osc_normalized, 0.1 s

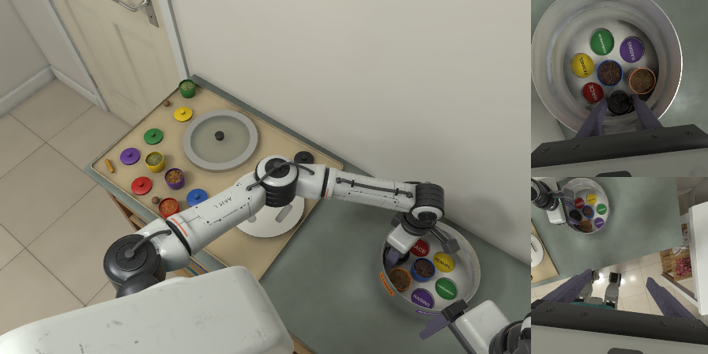R 416 -144 1155, 0 0 -100, 0 -100 0, 128. L 598 110 836, 1 -4 -100, -96 -29 0, 59. Base. Camera 155 -80 1808, 22 48 -85, 89 -46 -3

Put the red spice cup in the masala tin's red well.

[0.000, 0.000, 0.000, 0.000, 0.000, 0.000, -1.00, 0.000, 0.000, 0.095, 0.000, 0.000, 0.000, 0.08, 0.000, 0.000, 0.000]
